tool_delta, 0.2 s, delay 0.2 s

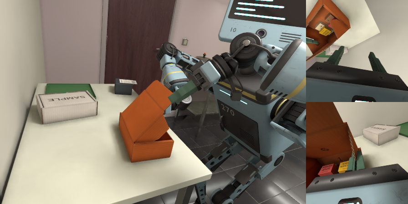R -1 329 708, -93 16 -33, -33 2 94, 2. L 92 169 456, -69 72 -1, -34 -34 -88, 75. Base. Camera 1253, 6 38 92, 99 -16 0

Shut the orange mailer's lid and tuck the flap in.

R497500501500498500498 L464484501517515527500 B500500500
